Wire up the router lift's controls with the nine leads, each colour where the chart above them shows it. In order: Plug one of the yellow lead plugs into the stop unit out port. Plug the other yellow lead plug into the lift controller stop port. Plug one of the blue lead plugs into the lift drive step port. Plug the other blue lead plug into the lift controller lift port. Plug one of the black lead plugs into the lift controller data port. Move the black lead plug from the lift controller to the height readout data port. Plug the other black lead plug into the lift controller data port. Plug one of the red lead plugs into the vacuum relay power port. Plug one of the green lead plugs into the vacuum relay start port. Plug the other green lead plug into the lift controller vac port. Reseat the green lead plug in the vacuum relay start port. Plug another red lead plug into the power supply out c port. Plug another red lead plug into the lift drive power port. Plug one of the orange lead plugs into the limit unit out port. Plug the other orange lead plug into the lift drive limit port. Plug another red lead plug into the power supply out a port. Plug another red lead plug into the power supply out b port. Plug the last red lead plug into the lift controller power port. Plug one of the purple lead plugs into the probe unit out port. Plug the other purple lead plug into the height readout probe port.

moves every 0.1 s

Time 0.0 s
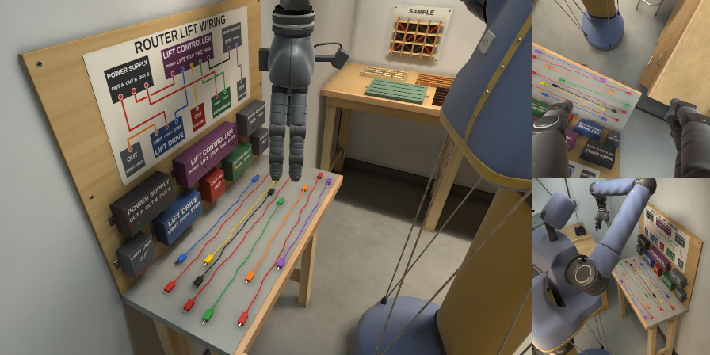C536 R513575378501600500490500400152t500408677i515590678m485590678e532462483

R501499499
hold
R502499500 B500501499
B500502498
R503499500 B500503498
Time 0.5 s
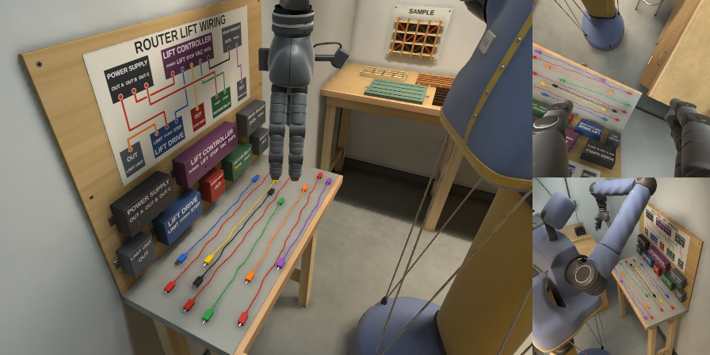C536 R513575379501600500490500401152t500408677i515590678m485590678e532462484

R503499499500499500500 B500504498
R503500500 B500505496
R503500500500499500500 B500506495
R504499501 B500508495
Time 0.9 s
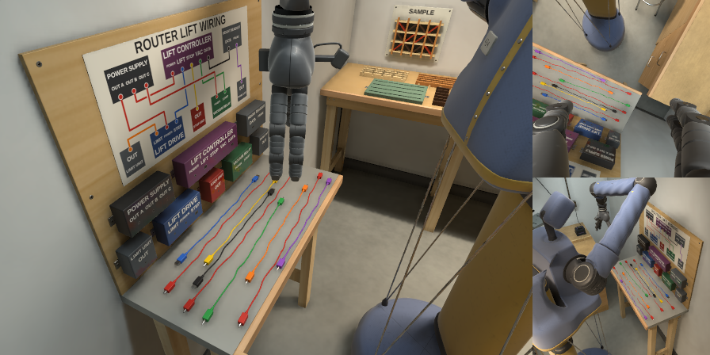C536 R513575379501600499490500400152t500408677i515590678m485590678e532462484

R505499500500499500500 B500509495
R505499500501498500500 B500509494
R505499500 B501509493
R505499501500498500500 B501511492
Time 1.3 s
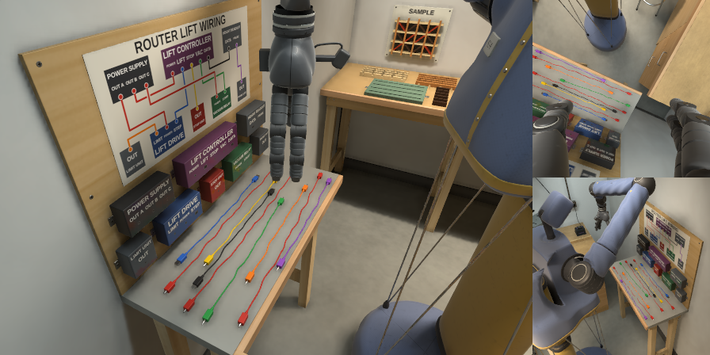C536 R513575378501600500490500400152t500408677i515590678m485590678e533461483

R505499502 B500512492
R506499502500498500500 B500512491
R507499501 B500513491
R507499502500498500500 B500514490
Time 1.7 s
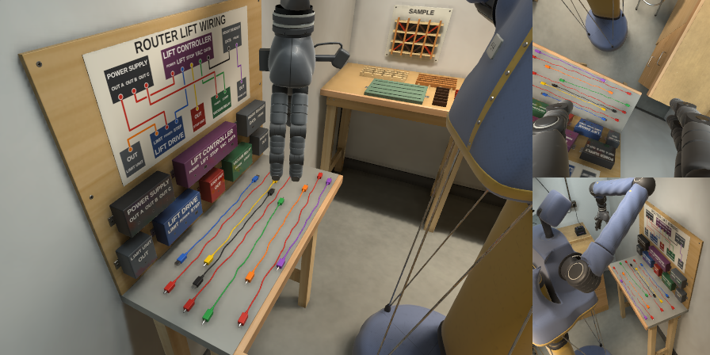C536 R513575378501600500490500400152t500408677i515590678m485590678e534461483

R507499502500498500500 B500515490
R507499502500498500500 B501515489
R507499502500498500500 B501515489
R507500503500497500500 B500516489
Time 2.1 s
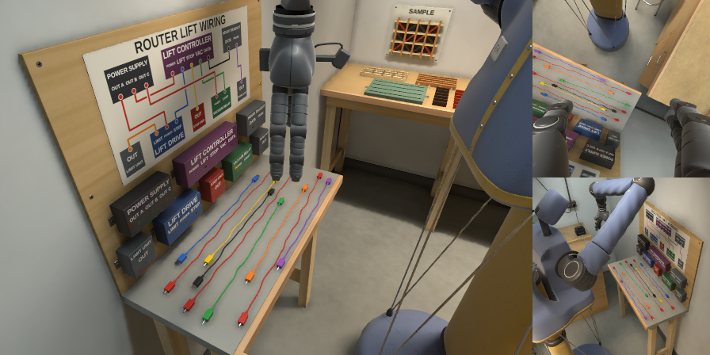C536 R513575378501600499490499400152t500408677i515590678m485590678e535461483

R507499503 B500517488
R508499502501498500500 B501517488
R508499502501497500500 B501517488
R508500502500497500500 B500517488
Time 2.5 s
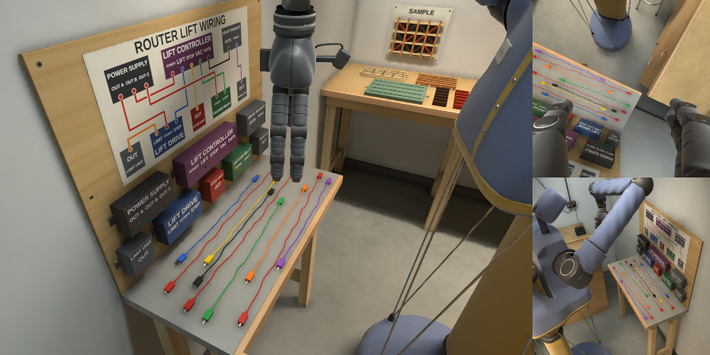C536 R513575378501600500491500400152t500408677i515590678m485590678e536460481

R508499503500498500500 B500518487
R508499503500498500500 B501518487
R507499502500497500500 B501518487
R507499503500497500500 B500518488
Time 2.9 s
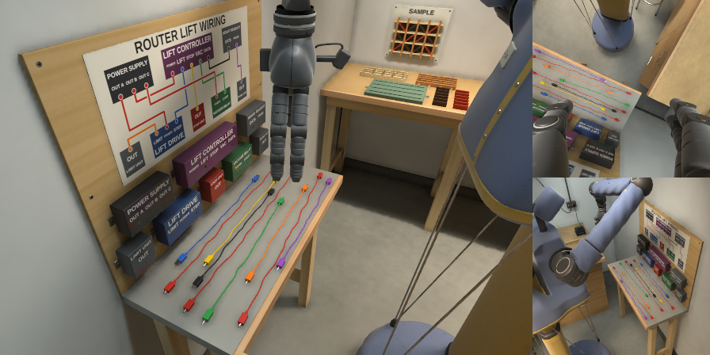C536 R513575378500600500491500400152t500408677i515590678m485590678e538460481

R508499503500498500500 B500518488
R508499502500498500500e502497503 B500518488
R508499502501497500500 B501517487
R508499502501497500500 B501517488
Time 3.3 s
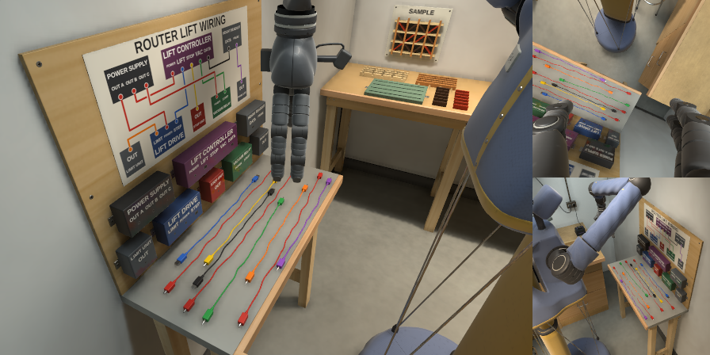C536 R514575378500600500491500400152t500408677i515590678m485590678e540458480

R507500503500498499500 B500517488
R506500503500498499500 B500517488
R507499502500498500500 B501516489
R507498502500498500500 B501515489
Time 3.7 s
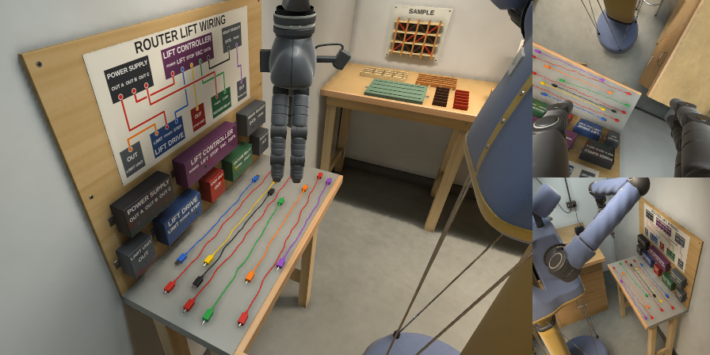C536 R514575378501600500491500400152t500408677i515590678m485590678e541458479

R506499502500498500500 B500515489
R506499502500498500500 B500515490
R507499501500498500500 B500514490
R506499501500498500500 B500513491
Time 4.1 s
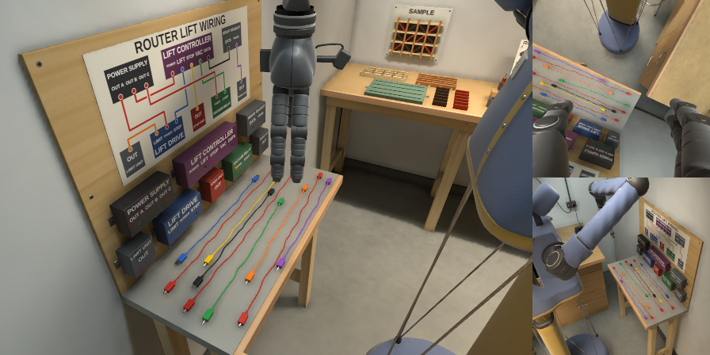C536 R514575378501600499490500400152t500408677i515590678m485590678e543458479

R506499502500498500500 B500513491
R505499501501498500500 B501512492
R504499500501498500500 B501511492
R504500500 B500510493
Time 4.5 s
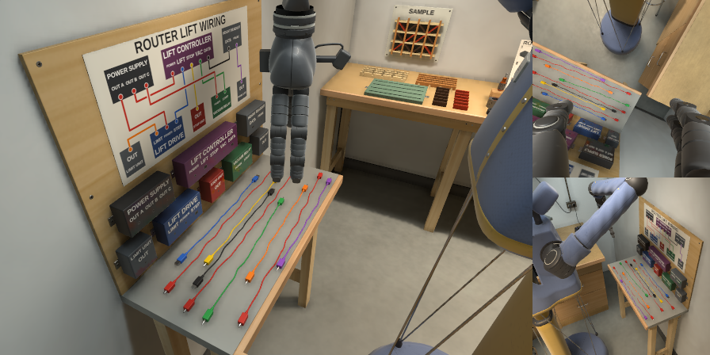C536 R513575377501600500491500400152t500408677i515590678m485590678e544457478

R505500501500499500500 B500509493
R505499500500499500500 B500508494
R504498500500499500500 B500507495
R503499500500499500500 B500506496
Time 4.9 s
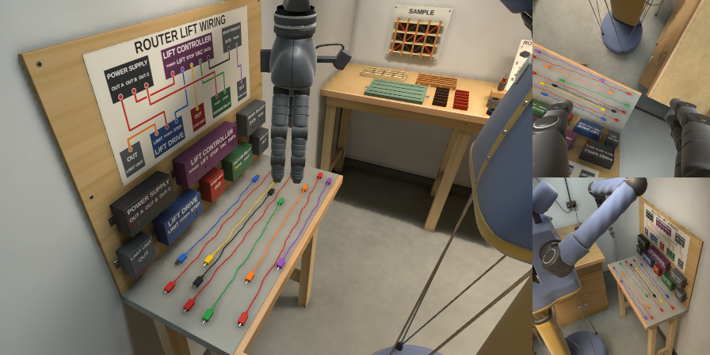C536 R514575377501600500491500400152t500408677i515590678m485590678e545457477

R503499500500499500500 B500506496
B500505497
B500503498
R501499499 B500502498
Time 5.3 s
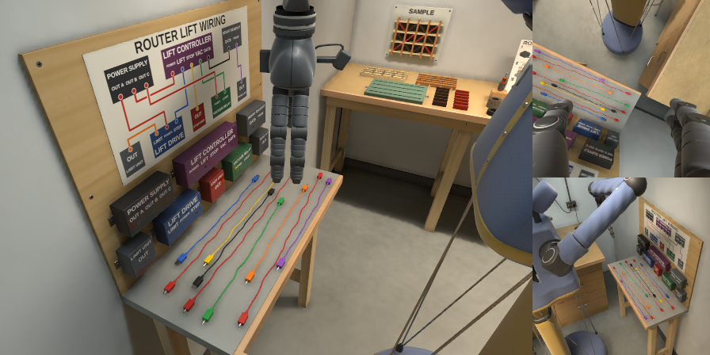C536 R513575377501600500491500400152t500408677i515590678m485590678e545457477

hold
R502499499
hold
hold
hold
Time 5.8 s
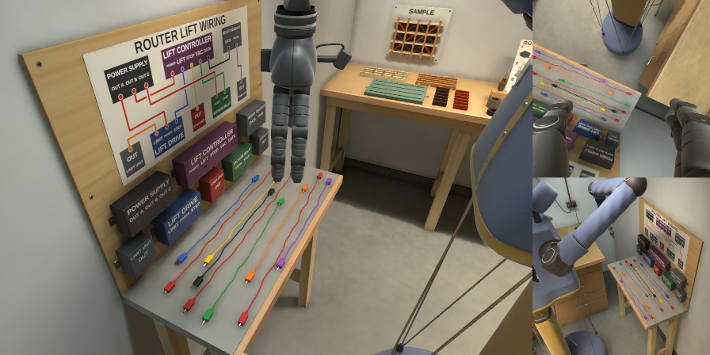C536 R514575377501600500490500400152t500408677i515590678m485590678e546457477

hold
hold
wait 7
R499503500500499500500t500508500i500492500m500492500
R497507501500498501500t500512500i500488500m500488500
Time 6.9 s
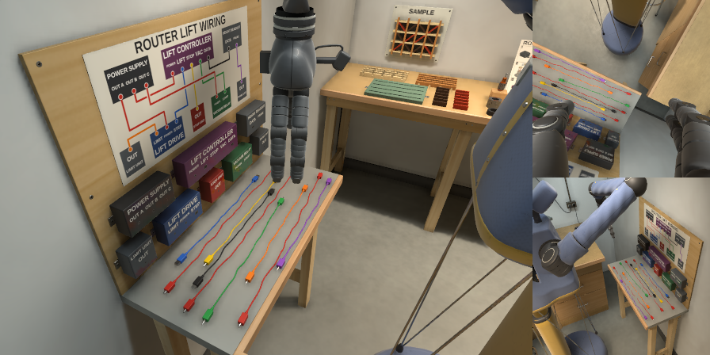C536 R513576378501600500491500400150t500413677i515585679m485585679e546457477

R494513503500496501500t500511500i500489500m500489500
R492518505500494501500t500509499i500490499m500490499
R490521506500493501500t500507499i500489499m500489499
R490522506501493502500t500506500i500489500m500489500
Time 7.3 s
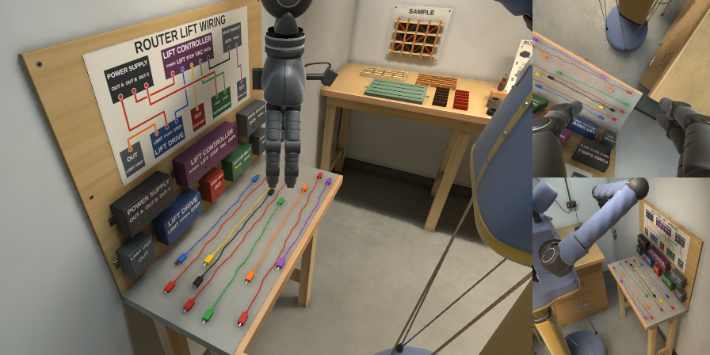C536 R509584381499600499500499400123t500425676i515570678m485570678e543462479

R490522505501494502500t500506500i500488500m500488500e494511501
R490522505500494502500t500507500i500488500m500488500e495511503
R490521506500493502500t500508500i500488500m500488500
R490521507500493502500t500508500i500488500m500488500
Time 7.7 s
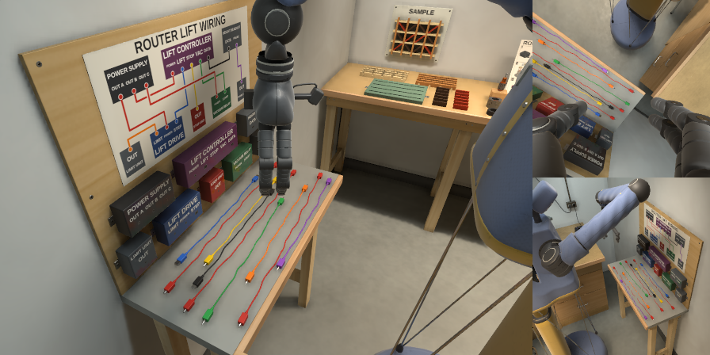C536 R505594383497600500510500400101t500433677i515557678m485557678e541466479

R490521507500493501500t500509500i500488499m500488499
R490521506500493501500t500509500i500488495m500488495
R490522505500494502500t500509500i500488489m500488489
R490522505500494502500t500509500i500487484m500487484
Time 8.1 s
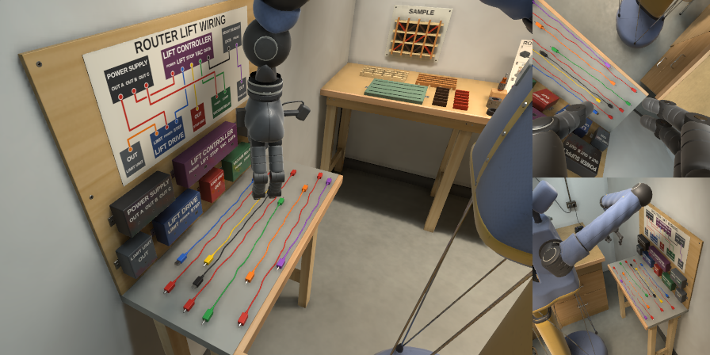C536 R500603387495600499519500402074t500444677i515540670m485540670e538472481

R490521506500493502500t500510499i500489487m500489487e495514504
R490521507500493502500t500512493i500490493m500490493e496512505
R490521506500493502500t500512488i500490498m500490498e496513505
R490521506500494502500t500512483i500494499m500494499e496514505
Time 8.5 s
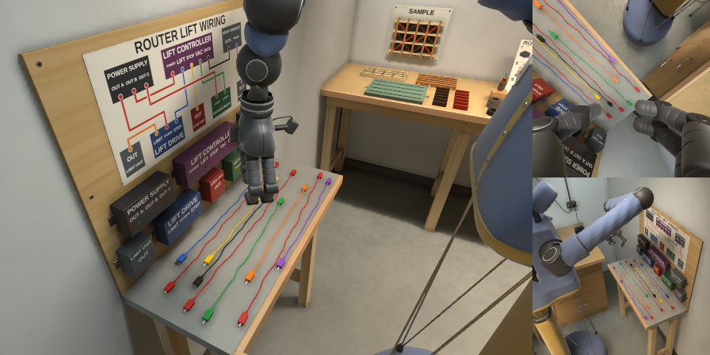C536 R495613390494600498529500404045t500459668i515527660m485527660e536477482

R490522506499494502500t500512488i500494499m500494499
R490521506499494502500t500509494i500496500m500496500
R490521506500493501500t500507498
R490522506500493501500t500505500
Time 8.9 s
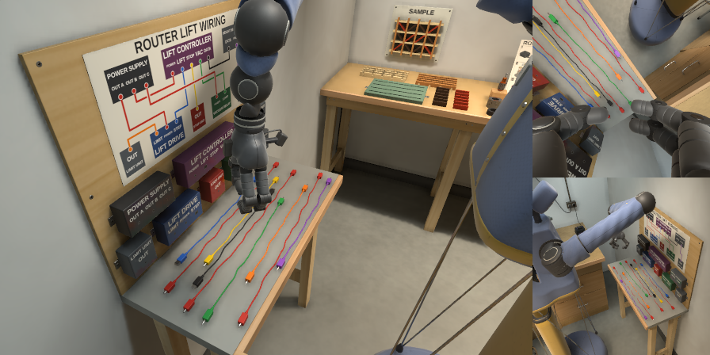C536 R491623393492600497538500408030t500471658i515523660m485523660e535484484

R490522506500493502500t500505500
R490521506500494502500i500499499m500499499e497513504
R490521506500494502500t500506498i500496498m500496498e497513504
R490520506499493502500t500501499i500499499m500499499e497515505
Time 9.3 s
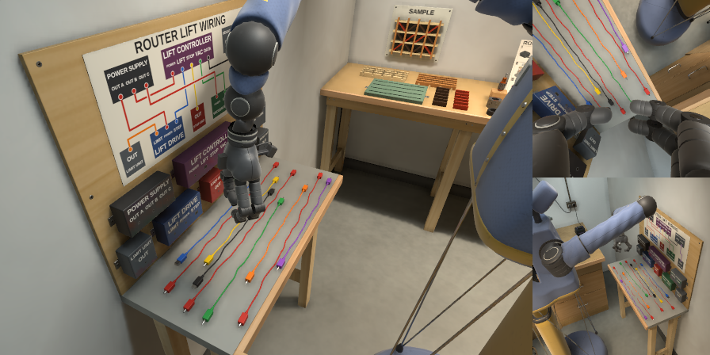C536 R486632396491599495547500412022t500476658i515521659m485521659e533490485

R490521507499493501500t500501501i500501501m500501501
R490522506499493501500t500499501i500502501m500502501
R490522506500494502500t500500501
R490521506500494502500
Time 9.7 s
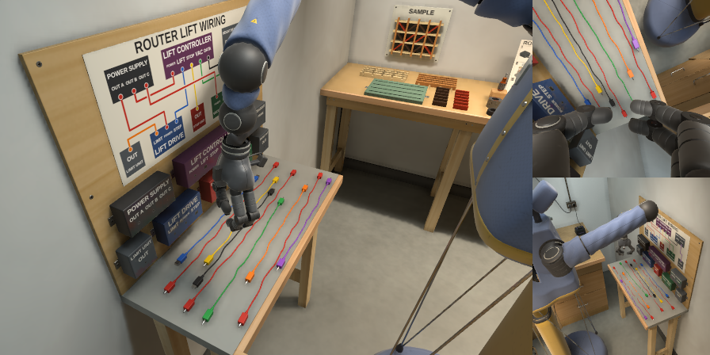C536 R481642399490599493555500417024t500476659i515522660m485522660e532496487

R490521506499493502500
R490521507499493501500e498515503
R490521507499494501500
R489521506499494502500
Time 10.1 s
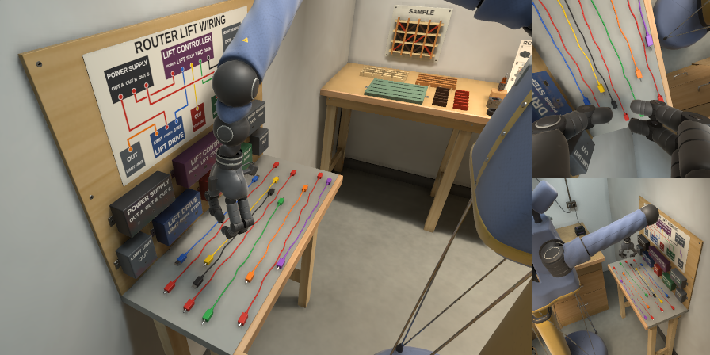C536 R477651403489599491563500423024t500476659i515522660m485522660e531502488

R490522507499493502500
R490521507499493501500
R490521507500493501500
R489521506500494502500e497515499
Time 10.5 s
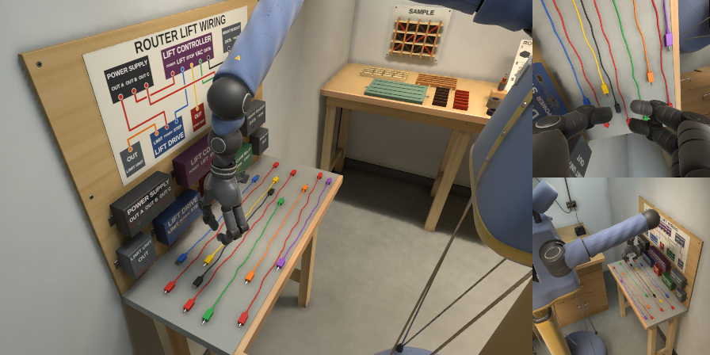C536 R472661406489599488571500430024t500476659i515522660m485522660e530509490

R490521506499494502500e498515501
R490521507499493501500
R490521507499493501500
R490522506499494501500e500526506
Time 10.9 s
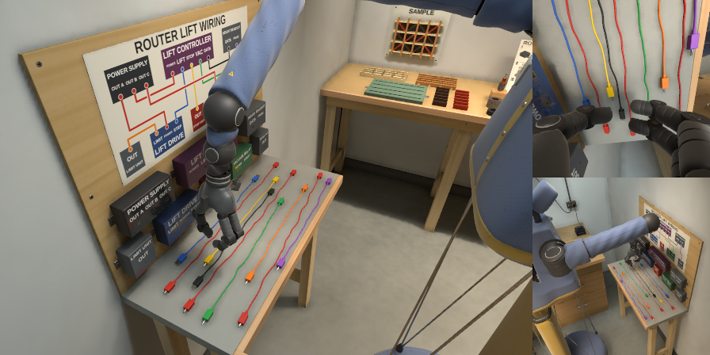C536 R468670409489598486578500437024t500476659i515522660m485522660e529515489

R490522506499494501500e502535511
R490521507499493502500
R491521507499494502500
R492520504500495501500
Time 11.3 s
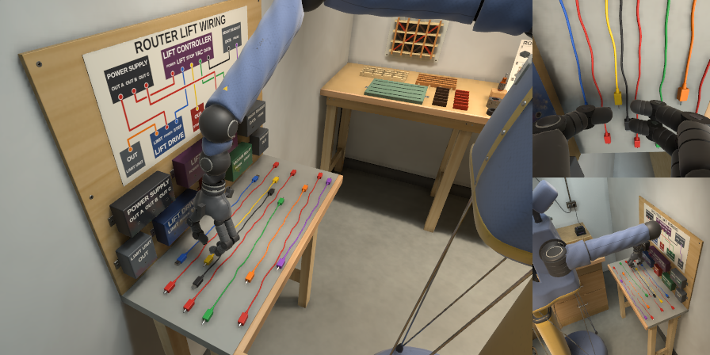C536 R463680412489598483583500444024t500476659i515522660m485522660e530526492

R495516501
R498511500500499501500
R500505500
hold
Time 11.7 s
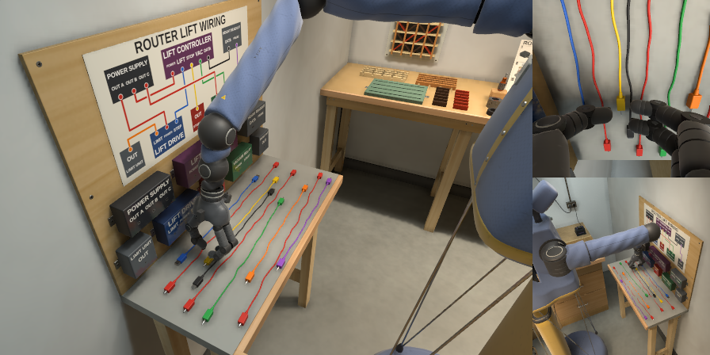C536 R462684413488598483584500446024t500476659i515522660m485522660e529531492

R501499499500500500500
hold
hold
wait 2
R501497498
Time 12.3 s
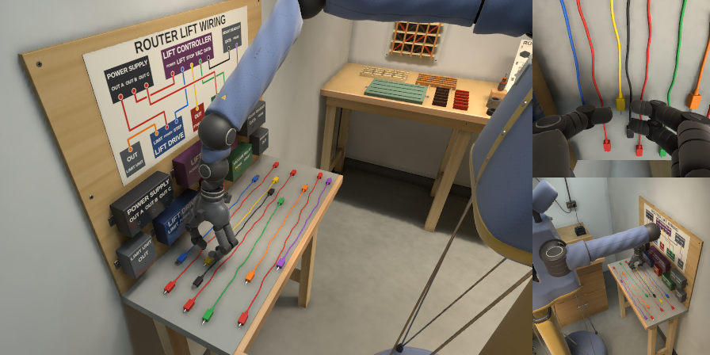C536 R462684413489598483584500446024t500476659i515522660m485522660e529531492

hold
hold
hold
R501501499500496500500
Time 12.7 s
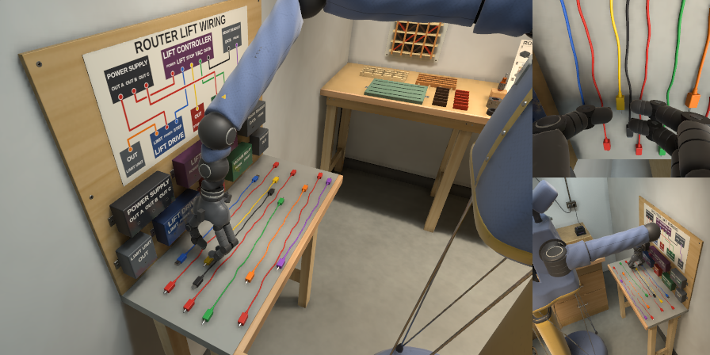C536 R462684412489598482584500446024t500476659i515522660m485522660e529530492

R501502500500491500500e502514505
R501504502500486500500
R502506503500484500500
R501504501500483500500
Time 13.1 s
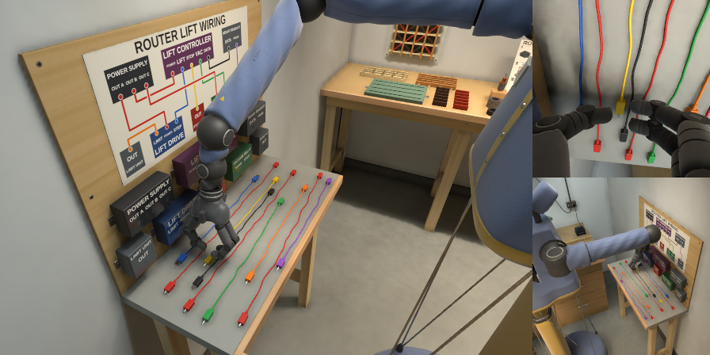C536 R463686413492598480593500464024t500476659i515522660m485522660e530533493

R502506501501484499500e498509495
R500507502501489500500e499516499
R499508502500494500500e502517502
R497507502e501513500
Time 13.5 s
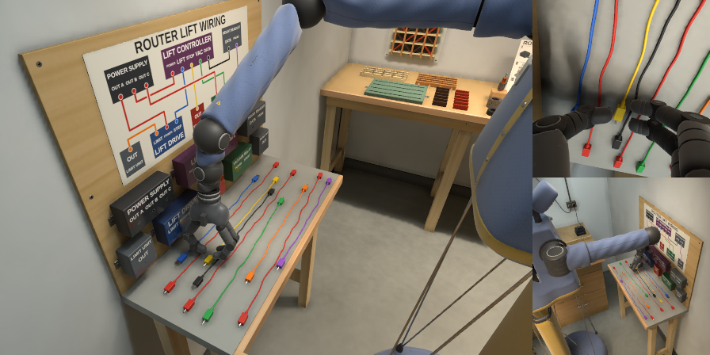C536 R462690415496598480598500478024t500476659i515522660m485522660e530537492

R497507501e499511497
R498504500e499507497
R498502500e499504497
Re499505498
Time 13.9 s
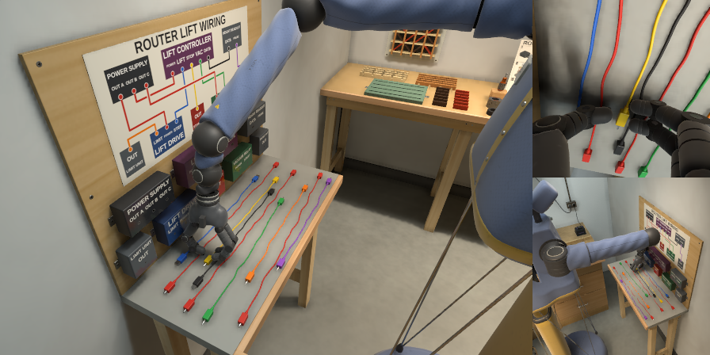C536 R461692415496598480598500478024t500476659i515522660m485522660e529539491

hold
hold
hold
hold
Rt500506500i500495500m500495500
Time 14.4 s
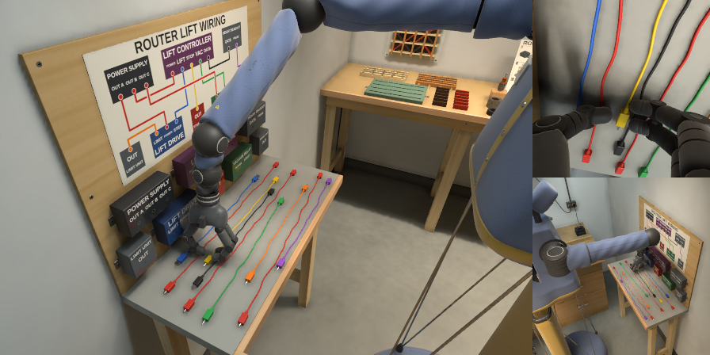C536 R461692415496598480598500478023t500476659i515522660m485522660e529539492

hold
Ri500495500m500495500
Rt500503500i500495500m500495500
Rt500503500i500495500m500495500
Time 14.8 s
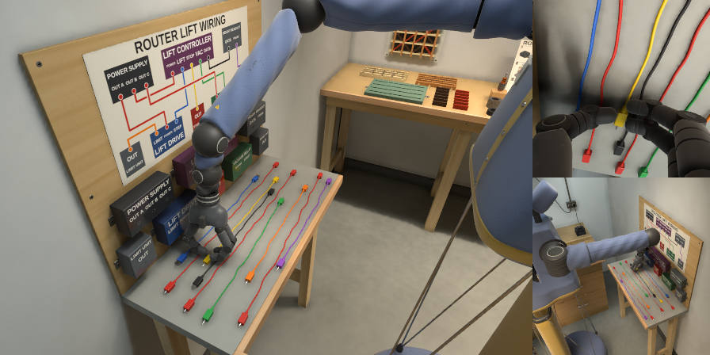C536 R461692415496598480598500478011t500482659i515516660m485516660e529539492

Rt500503500i500495500m500495500
Rt500504500i500495500m500495500
Rt500499500i500495500m500500499
Rt500499499i500495500m500500499
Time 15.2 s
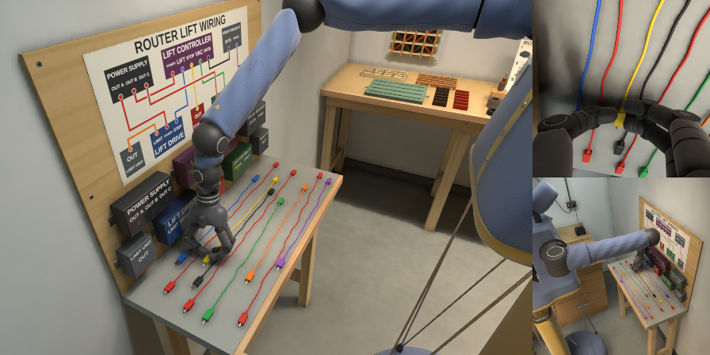C536 R461692415495598480598500478007t500483660i515511661m485514660e529539492

Rt500510494i500492496m500491495
Rt500520487i500486490m500483491
Rt500527481i500481486m500477487
Rm500477486
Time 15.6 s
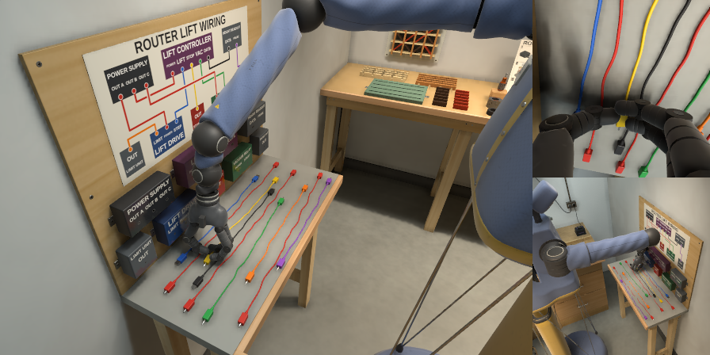C536 R461691415495598479598500478000t500489655i515500653m485518664e529539492

Rt500523484i500490495m500471482
Rt500515494m500469477
Rt500513496m500476481
Rt500513495i500488497m500477480
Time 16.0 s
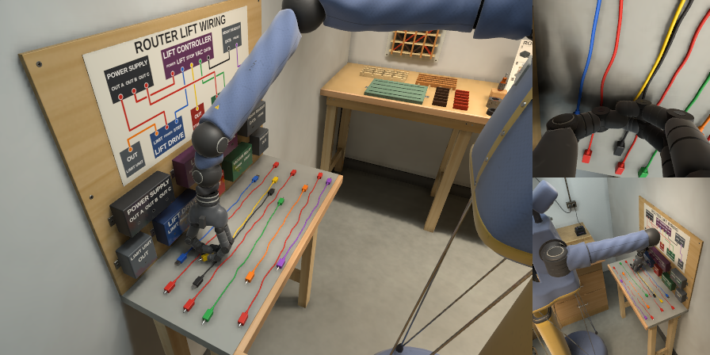C536 R461692415496598480598500478000t500498649i515502652m485510665e529539492

Rt500513495i500487497m500477480
R501498499t500513494m500476479
Rt500513494i500486496
R500498499
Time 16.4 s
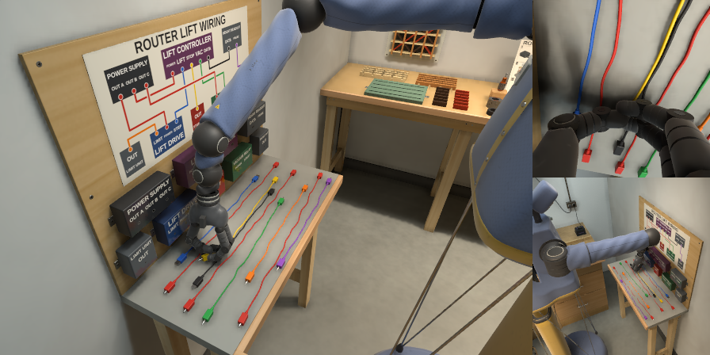C536 R461692415495598480598500478000t500498650i515502653m485509666e530539492

Rt500514493
Ri500485495m500476478
hold
hold
R501497499t500511495i500488496m500479480
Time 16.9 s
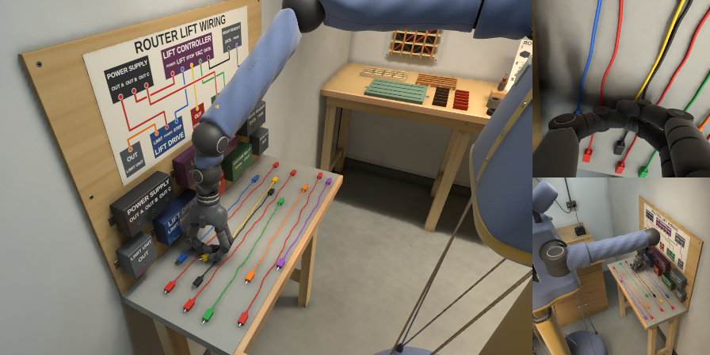C536 R461692415495598480598500478000t500499650i515502653m485509666e530539492

R501496499t500498502i500501502m500492487
R500495499t500483508i500515506m500507493
R500495498t500477509i500520507m500513494
Rt500479508m500511495
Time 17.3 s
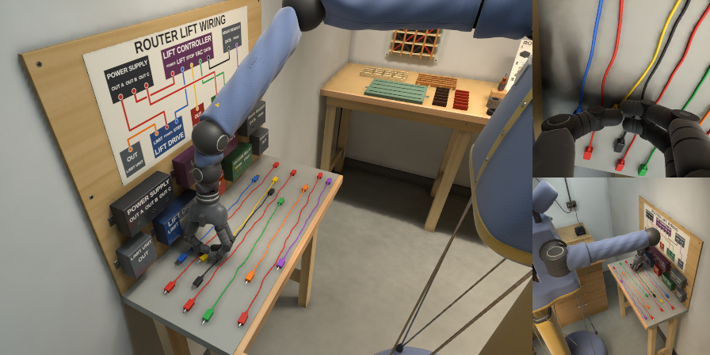C536 R461690415495598480598500478005t500486657i515513658m485515660e530538492

R501497499t500490502i500510502m500509500
Rm500503500
hold
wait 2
R501497498
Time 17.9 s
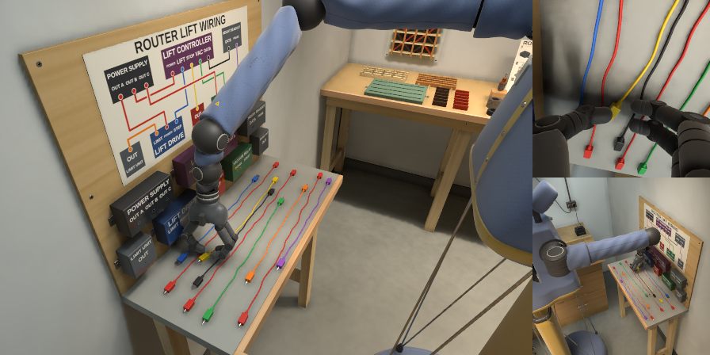C536 R461690415495598480598500478024t500476659i515522660m485523660e530538492

R502494498
R504490497
R506487496
R506487496
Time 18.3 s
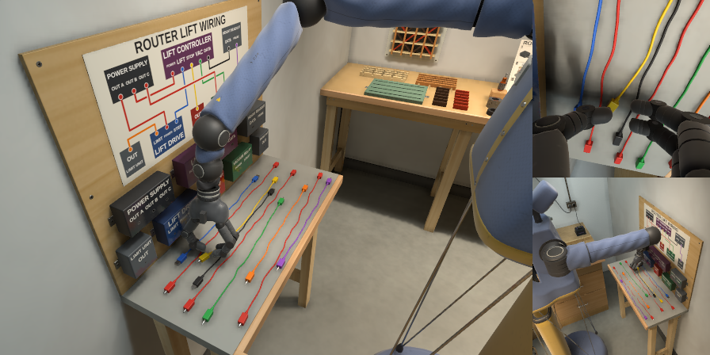C536 R463686414495598480598500478024t500476659i515522660m485523660e530536493

R504490497
hold
R501498499
hold
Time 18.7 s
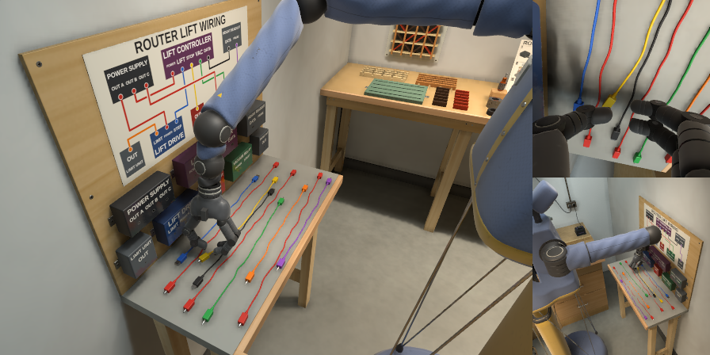C536 R463684414495598480598500478024t500476659i515522660m485523660e530534494

hold
R501496498500502500500
R502494498500506500500
R503493498500511500500
R503494497500514500500
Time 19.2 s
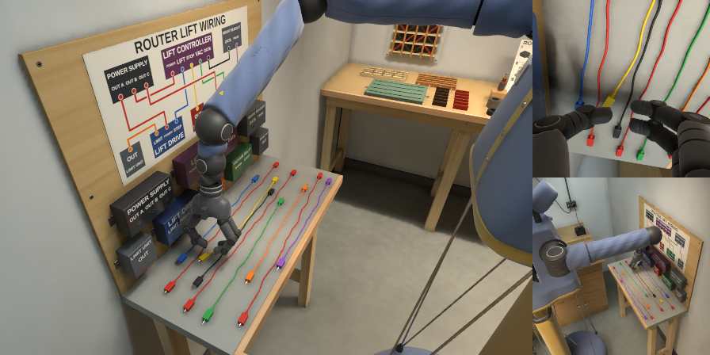C536 R464683414494598480595500470024t500476659i515522660m485523660e531534496

R502496497501516500500
R500500497501517500500e502509502
R498501498500517500500
R497502500500517500500
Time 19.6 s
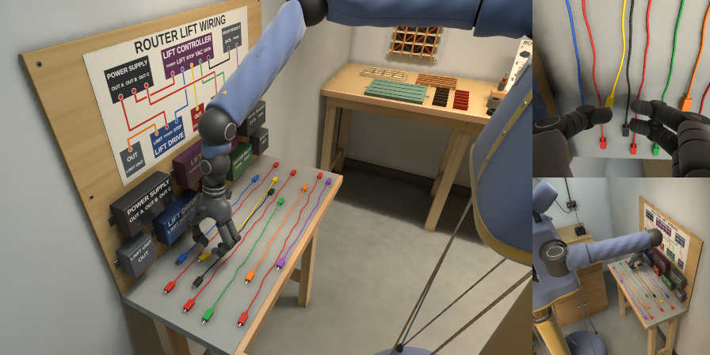C536 R464682413490598482585500448024t500476659i515522660m485523660e532537498

R495501501500517500500
R495501501500517500500e500509499
R496503502500515501500
R497505501500512501500
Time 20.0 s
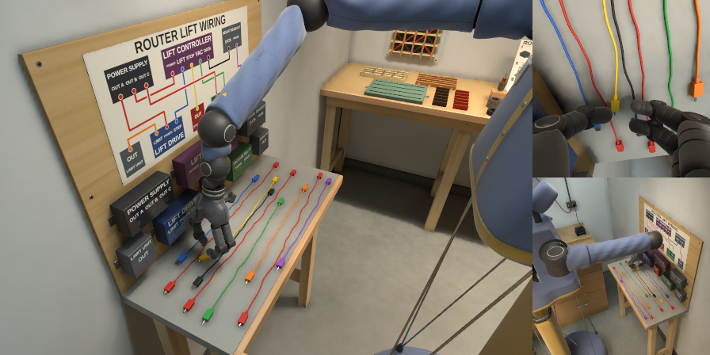C536 R461683414486598485570500429024t500476659i515522660m485523660e533540498

R498506501500507500500
R499505500501503500500
hold
R501500498
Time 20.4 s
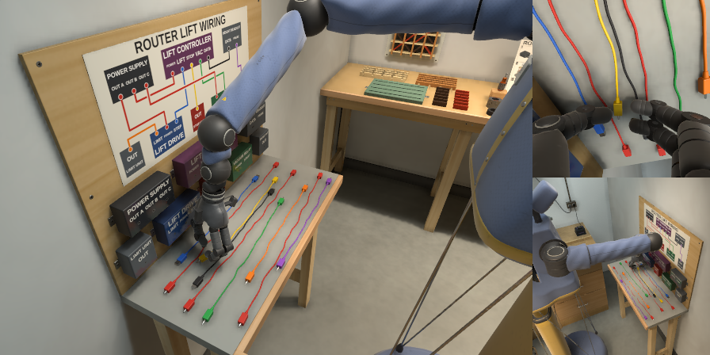C536 R461686415485598487565500424024t500476659i515522660m485523660e533543498

hold
hold
R500499499
hold
hold
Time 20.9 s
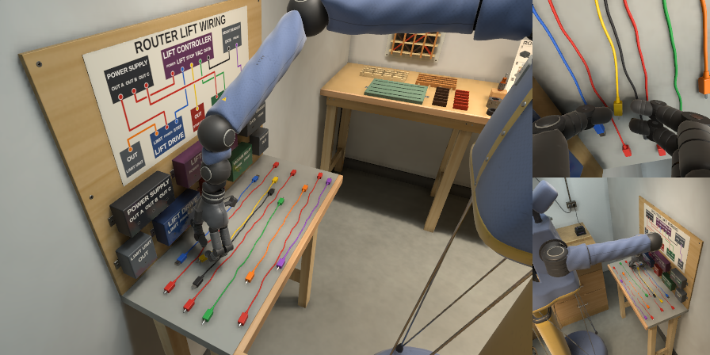C536 R461686415485598487565500424024t500476659i515522660m485523660e533543498

hold
R500503499
R500507499499500501500
R499511499
R499511500
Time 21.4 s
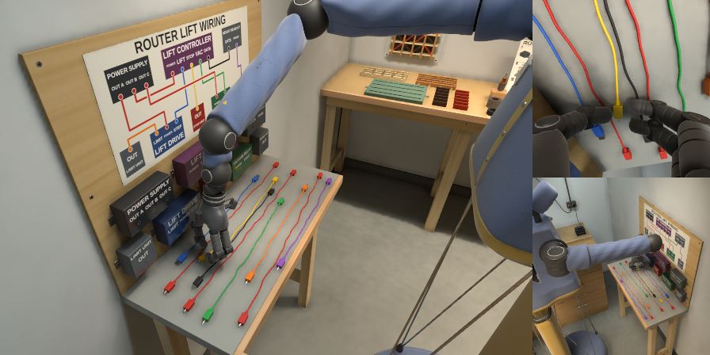C536 R460689415484598486565500424024t500476659i515522660m485523660e533546498

R498510500
R498508500
R499506499
R499504499
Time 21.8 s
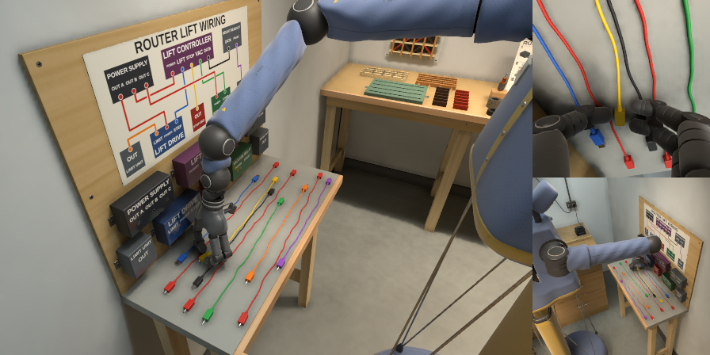C536 R459693415484598486565500424024t500476659i515522660m485523660e533549497

R500502500
R500502500
hold
Ri500500502
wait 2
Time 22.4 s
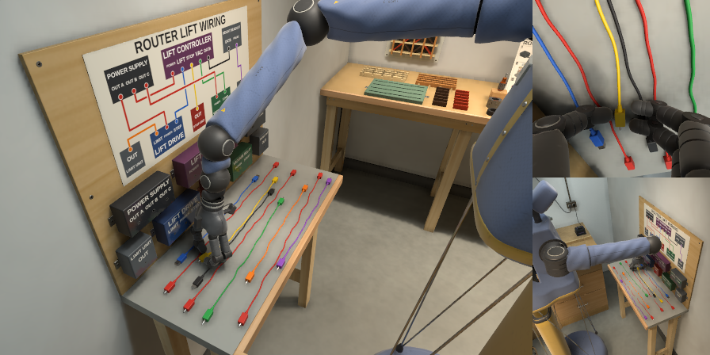C536 R459693415484598486565499424024t500476659i515523659m485523660e533549497

Rt500505500i500497502m500496501
R500501499i500496501
R500501500500500501500t500505500m500495500
R500501500t500503500i500496501m500495500
